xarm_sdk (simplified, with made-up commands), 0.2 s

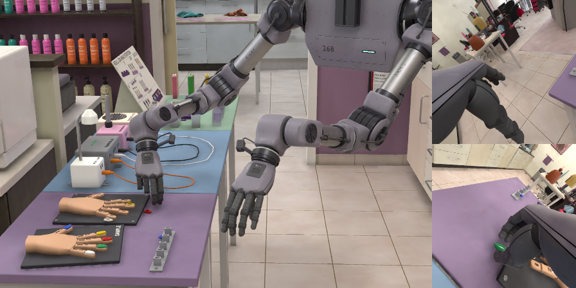R 439 -433 18, 2 2 -100, 69 72 3, 25, tips 15 27 124, 22 67 125, 5 67 125, -11 40 66, -27 38 59. L 675 18 139, 14 -4 -99, -99 -11 -14, 96, tips 15 12 123, 26 -105 124, 5 -106 125, -16 -106 122, -40 -102 103. Base. Camera 1788 748 739, -78 -55 -30, -57 82 -2
right.set_servo_cartesian([439.4, -432.7, 17.6, 178.5, -0.1, 136.0])
right.set_gripper_position(225)
right.move_thumb(15.0, 26.7, 124.2)
right.move_index(22.3, 67.1, 125.1)
right.move_middle(5.0, 67.0, 125.5)
right.move_ring(-11.3, 39.7, 66.2)
right.move_little(-27.1, 37.7, 59.2)
left.set_servo_cartesian([675.3, 17.6, 138.8, -172.2, -2.9, -84.3])
left.set_gripper_position(850)
left.move_thumb(15.0, 12.0, 123.1)
left.move_index(25.9, -105.5, 124.4)
left.move_middle(5.0, -106.2, 125.3)
left.move_ring(-16.1, -106.3, 121.7)
left.move_little(-39.7, -102.0, 103.2)
base.move(0.0, 0.0, 0.0)

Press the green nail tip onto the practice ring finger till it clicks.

right.set_servo_cartesian([440.0, -434.6, 27.7, 178.5, -0.1, 136.0])
right.set_gripper_position(222)
right.move_thumb(15.1, 26.8, 124.2)
right.move_index(22.3, 66.4, 124.8)
right.move_middle(5.0, 66.4, 124.8)
right.move_ring(-11.4, 39.5, 66.2)
right.move_little(-27.1, 37.7, 59.3)
left.move_index(25.9, -105.4, 124.4)
base.move(-0.1, 0.0, 0.0)
